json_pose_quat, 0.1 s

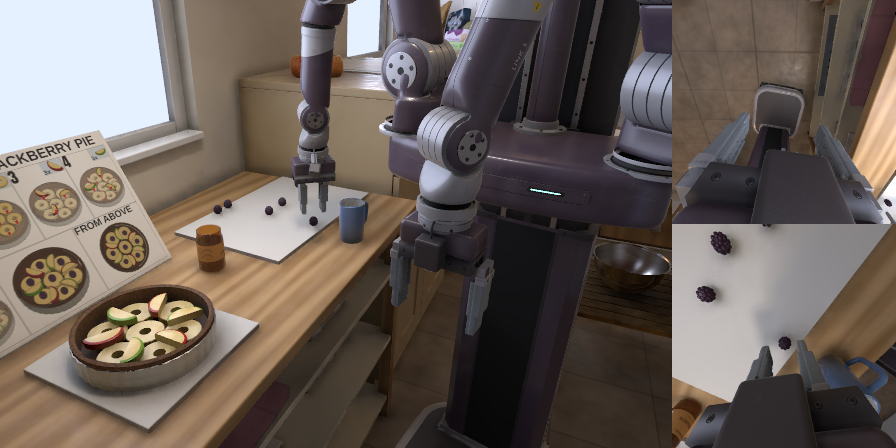R 21 -463 61, -6 -7 -100, -78 62 0, 37. L 349 2 143, 0 0 -100, 0 -100 0, 94. Base. Camera 849 201 502, -74 -53 -42, -59 81 0
{"right": {"position": [0.021, -0.463, 0.061], "rotation": [0.040, 0.434, -0.900, 0.019], "gripper": 0.037}, "left": {"position": [0.349, 0.002, 0.143], "rotation": [0.000, 1.000, 0.000, 0.000], "gripper": 0.094}, "base": [0.000, 0.000, 0.000]}

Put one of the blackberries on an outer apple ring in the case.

{"right": {"position": [0.019, -0.465, 0.060], "rotation": [0.043, 0.434, -0.900, 0.019]}, "left": {"position": [0.350, 0.002, 0.143]}}
